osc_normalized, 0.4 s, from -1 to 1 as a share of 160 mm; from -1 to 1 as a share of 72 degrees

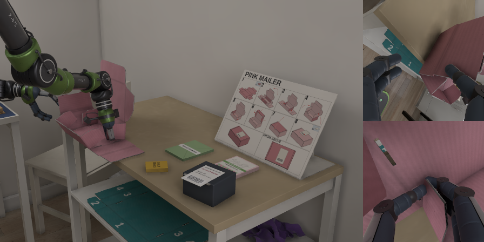R 574 -13 817, 29 26 -92, 35 87 36, 0, tips 0 -3 141, 12 10 146, -12 9 147. L 488 288 872, 59 -48 -65, 36 -56 75, 69, tips 0 44 145, 12 -43 146, -12 -43 146. Base. Camera -295 -1386 1481, 63 70 -35, 74 -67 0

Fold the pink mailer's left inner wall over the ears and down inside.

[0.000, 0.000, 0.000, 0.000, 0.000, 0.000, 0.99, 0.000, 0.000, 0.000, 0.000, 0.000, 0.000, 0.000, 0.000, 0.000, -0.072, -0.281, 0.072, -0.183, 0.145, 0.093, -0.12, 0.000, 0.000, 0.000, 0.000, 0.000, 0.000, 0.000, 0.000, 0.000, 0.000, 0.000, 0.000]
